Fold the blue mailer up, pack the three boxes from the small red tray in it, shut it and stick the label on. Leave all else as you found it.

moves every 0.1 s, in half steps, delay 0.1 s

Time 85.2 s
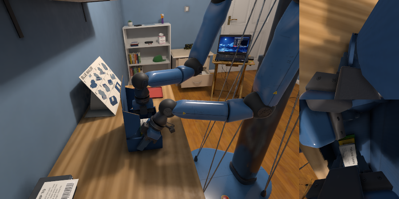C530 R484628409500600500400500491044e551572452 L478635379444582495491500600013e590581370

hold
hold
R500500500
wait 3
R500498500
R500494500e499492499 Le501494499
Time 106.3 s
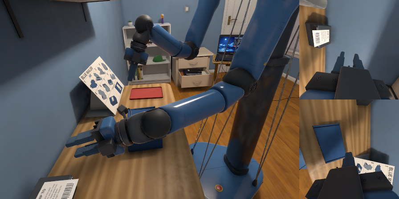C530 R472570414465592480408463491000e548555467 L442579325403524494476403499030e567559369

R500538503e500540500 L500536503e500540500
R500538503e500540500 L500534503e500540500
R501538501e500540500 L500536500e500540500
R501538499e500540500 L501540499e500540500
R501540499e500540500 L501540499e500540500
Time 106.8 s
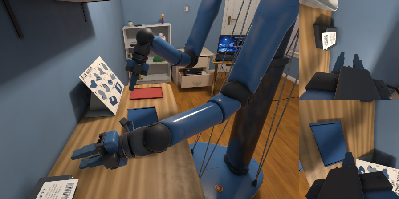C530 R472582414465592480408463491000e548566467 L442590325403524494476403499030e567570369

R500538500e500540500 L500538500e500540500
R501540501e500540500 L500538500e500540500
R500538500e500540500 L500538500e500540500
R500540500e500540500 L500540500e500540500
R500538500e500540500 L500538500e500540500
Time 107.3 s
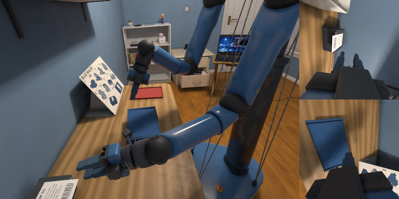C530 R472593414465592480408463491000e548577467 L442601325403524494476403499030e567581369

R500532500e499538499 L500532500e500540500
R500520500e494532497 L500522500e501536501
hold
hold
L501498501
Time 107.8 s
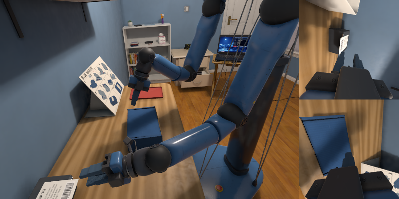C530 R472600414465592480408463491000e548586467 L441609325403524494476403499030e568590369

hold
hold
L486528500500500506500
L469556499500500508496
L459556497500500508500
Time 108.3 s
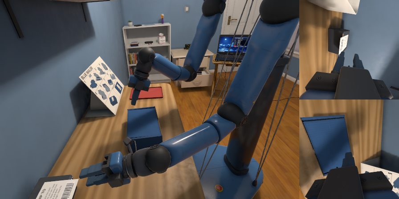C530 R472600414465592480408463491000e548586467 L440611325403522494478402499030e566590368

L452542496500500508494
L452526496500500508500
L453512497500500506500
R501500501 L472504499
L492500500499498501500
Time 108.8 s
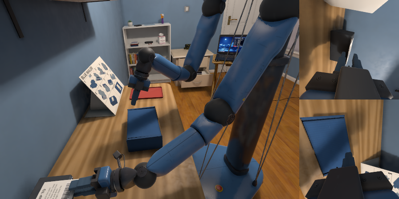C530 R472600413465592480408463491000e548586467 L428621324401515494486401499024e551580361

hold
L500498500500500500476
hold
hold
hold
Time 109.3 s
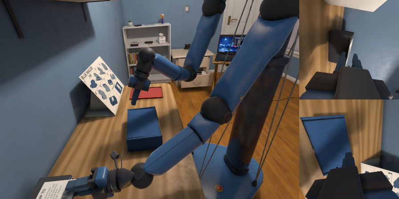C530 R472600414465592480408463491000e548586467 L426621324401514494486401499017e549579361

hold
hold
hold
hold
L506488500500500503500
L511476500500500506500
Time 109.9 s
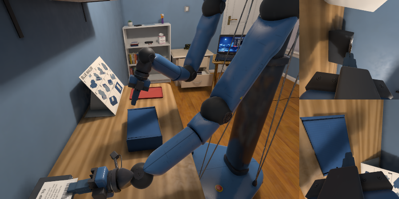C530 R472600414465592480408463491000e548586467 L426621324401514494486401499000e549579361

L523464501500500506500
L530456502498500507500
L530456502498500507500
L527462502500500506500
L515476502
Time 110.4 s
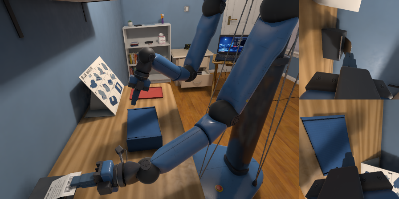C530 R472600414465592480408463491000e548586467 L432612324401509493491400500000e558585365

hold
hold
hold
hold
L520486522497498506500
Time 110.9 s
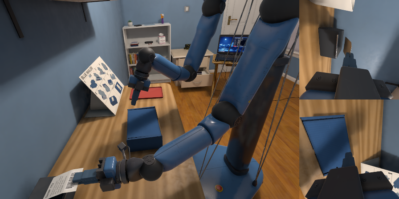C530 R472600414465592480408463491000e548586467 L434609324400507493493400500000e561587366

L544476550495494510500
L571470573495488513500
L592464589497482514500
L601470597498478510500
L601474597503476509500
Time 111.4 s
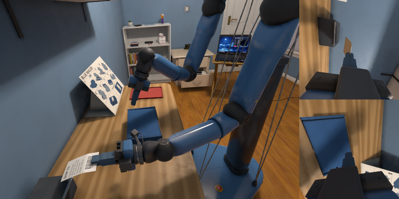C530 R472600414465592480408463491000e548586467 L451602342402499482501400503000e586596382

L597476604504480507500
L591482615506488503500
L588498620504496499500
L585514623504500496500
L578526627503508494500
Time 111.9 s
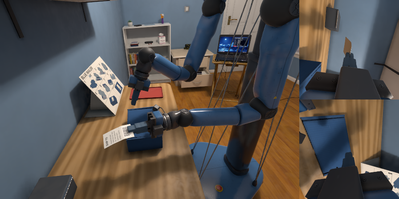C530 R472600414465592480408463491000e548586467 L476600372405498470502400499000e613595384

R500502500 L569534630500516492500
R496512498500500494500 L551534633499522493500
R490526498500500486500 L528530633499524496500
R486530497501502483500 L509520609499520499500
R487528498501502483500 L499512578499514499500
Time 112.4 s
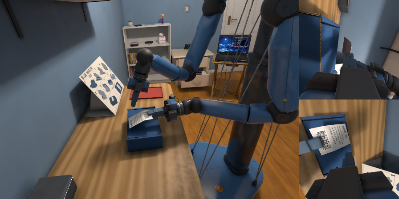C530 R471603413470593480406467490000e546585466 L490607404401503484497400499000e616594375

R494516500500500489500 L496506542499508499500
L498502515
hold
R501498499
R500502500 L501502499
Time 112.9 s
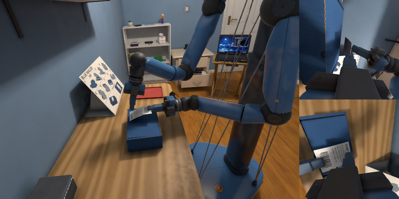C530 R469607413477596481403475491000e543583465 L489609415401504490496400500000e612595375

R500518500500500492500 L503518500501500499500
R503536500501500480500 L507536502502500496500
R503544500501500477500 L507534502502500487500
R501544501501500477500 L506524500501500477500
R500538500502498479500 L504518502501500475500
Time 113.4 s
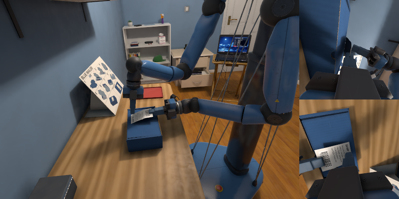C530 R470613413489598482401487491000e540581465 L490615415401508490492400499000e612595375

R500530500501498483500 L503518500502500476500
R501522501502500490500 L503512500502500485500
R501514501
R500510500499500499500
R500512500
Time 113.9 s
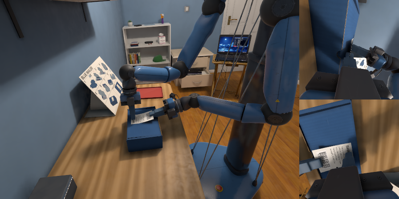C530 R470621413501599483400500490000e536578464 L491619415404525490475403498000e612595375

hold
hold
L500496500500500500513
L500492500
hold
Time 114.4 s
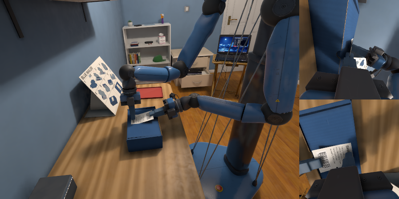C530 R470621413502598483401500490000e536578464 L491618415404525490475403498000e612595375

L506496500
L524498502
L545500504
L556506505500500497500
L556516505502500493500
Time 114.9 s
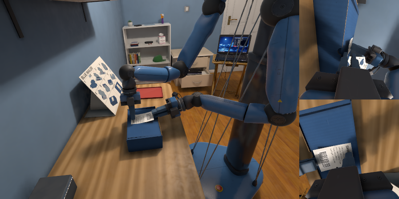C530 R470621413502598482401500490000e535578464 L496617416404525490475403498013e614594372

L531532504502500490500
L503542500500500492500
R506514500 L487536498500500494500
R514514500 L485524498
R527514502 L490512498
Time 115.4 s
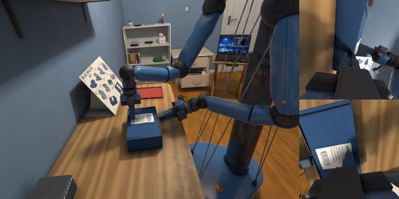C530 R470621413501598482400499490000e536579464 L503625416405531490469405497013e615593368

R538514503 L496506498500500500497
R547514503
R551514505
R554514505502500496500
R554514505
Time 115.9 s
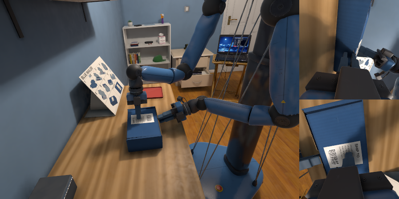C530 R478621414500598482401498490000e543583467 L502627416405530490470405497013e615593369

R551514505
R548514504
R544514503
R541514503
R532514503
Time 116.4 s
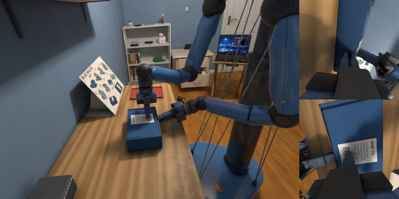C530 R489622415500599483400498490000e551588470 L502627416405530490470405497011e615593369

R524514502
R515514502
hold
hold
hold
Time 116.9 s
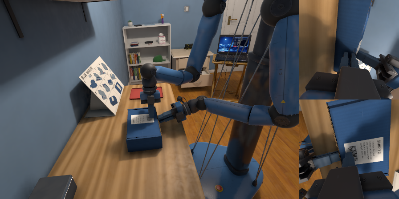C530 R493622415500599483400498490000e553589471 L502627416405530490470405497011e615593369

R507486502500500497510 L517480489501500499509
R504456504500500500535 L536460474501500499539
R488426511497500517500 L533450442
R478412523497500532540 L517448410497500500540
R474412530497500541540 L510450400497500500540
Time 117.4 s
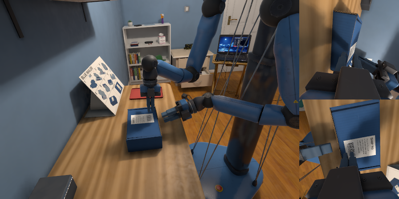C530 R492611417492598482401490490015e553589471 L507618407406532491469405496031e623590363

R471418533496500542540 L509452407500500500540
R472432529496500537540 L506458421500500500540
R479448522498500527540 L504468436499500501527
R487470512499500517529 L501482460
L501492483
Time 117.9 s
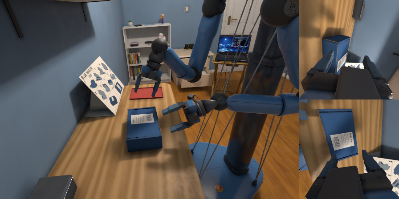C530 R485592425462590478409459491087e556591473 L509607385406531491469405497094e643583377

hold
hold
hold
hold
hold
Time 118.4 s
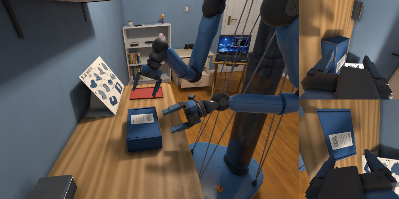C530 R485591425460589479410458491094e557591474 L509607384405531491469405497094e644583380

hold
hold
hold
hold
hold
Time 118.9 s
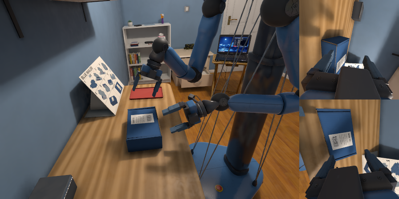C530 R485591425460589479410458491094e557591474 L509607384405531491469405497094e644583379

done
